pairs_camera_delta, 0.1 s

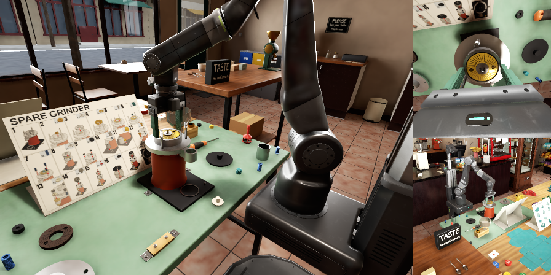R -130 -26 748, -5 90 43, 68 -29 67, 84. Base. Camera 515, 5 -90 -43

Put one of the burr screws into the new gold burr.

position x=+2 y=-24 z=-15 rotation rx=+0.0 ry=+0.0 rz=+0.1 grip=-1 | base forward=+0 left=+0 turn_left=+0.0
